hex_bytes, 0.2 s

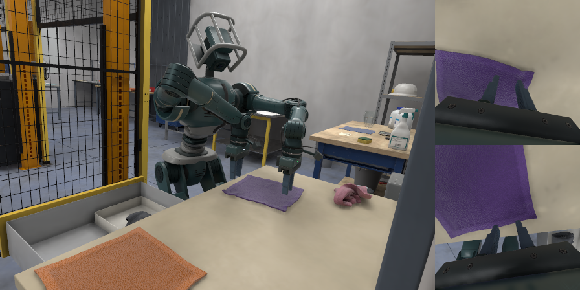R 99 354 1000, 0 100 0, -52 0 -85, 35. L 274 355 895, 2 100 -1, -52 1 -85, 36. Base. Camera 568, 2 24 97, 100 -8 0

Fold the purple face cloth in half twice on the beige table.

82F6CD84E8078007CCAE68186B98528157DE7B7ACF800800800
